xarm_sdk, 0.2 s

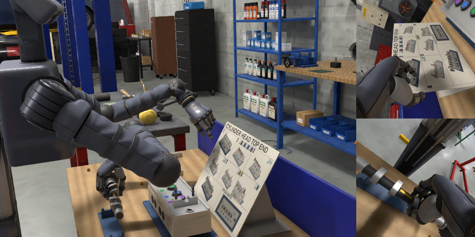R 241 33 894, 8 0 -100, -100 1 -8, 23, tips 17 25 124, 21 66 126, 4 61 125, -12 60 122, -27 61 109. L 638 179 1004, 40 -3 -92, -12 99 -8, 25, tips 15 -19 124, 16 -75 126, 6 -43 74, -10 -40 66, -22 -40 59. Base. Camera 53 -1274 1452, 30 92 -23, 95 -32 -5
right.set_servo_cartesian([240.9, 33.0, 894.3, -175.7, 0.2, -90.5])
right.set_gripper_position(203)
right.move_thumb(16.8, 25.3, 123.8)
right.move_index(21.4, 65.9, 125.6)
right.move_middle(3.5, 60.6, 124.6)
right.move_ring(-12.0, 59.6, 121.7)
right.move_little(-27.3, 61.2, 109.2)
left.set_servo_cartesian([638.2, 179.3, 1004.0, -174.8, 22.8, -171.3])
left.set_gripper_position(220)
left.move_thumb(14.9, -19.3, 124.2)
left.move_index(15.7, -74.8, 125.8)
left.move_middle(6.0, -43.4, 74.1)
left.move_ring(-9.7, -40.2, 65.8)
left.move_little(-21.8, -39.6, 59.2)
base.move(0.0, 0.0, 0.0)

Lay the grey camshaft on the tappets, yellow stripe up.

right.set_servo_cartesian([282.4, 32.0, 932.1, -176.8, 0.0, -91.0])
right.set_gripper_position(73)
right.move_thumb(16.9, 48.9, 116.1)
right.move_index(20.7, 51.0, 120.9)
right.move_middle(4.0, 55.8, 122.5)
right.move_ring(-11.6, 55.4, 120.1)
right.move_little(-26.8, 59.3, 108.4)
left.set_servo_cartesian([638.4, 179.1, 1003.5, -174.8, 22.8, -171.3])
left.set_gripper_position(221)
left.move_thumb(14.7, -19.4, 124.2)
left.move_index(15.6, -74.7, 125.8)
left.move_middle(5.8, -43.7, 73.4)
left.move_ring(-9.7, -40.2, 65.1)
left.move_little(-21.6, -39.6, 59.3)
